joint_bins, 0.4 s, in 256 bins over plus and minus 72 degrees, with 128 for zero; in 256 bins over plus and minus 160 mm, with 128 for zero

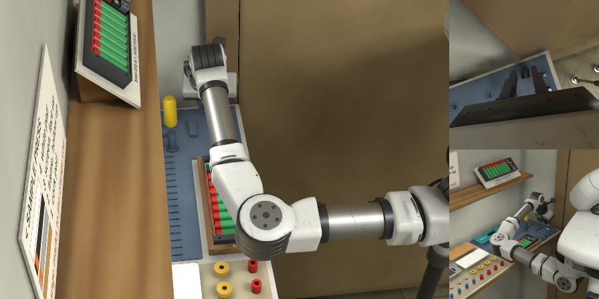R joints 5 89 75 93 85 76 11, 543 -520 37, -17 -47 -87, -94 34 0, 30. Torso joints 477. Camera 899 635 1021, -23 -69 -68, -95 32 0

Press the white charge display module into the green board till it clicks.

127 126 129 129 130 126 128 70 128
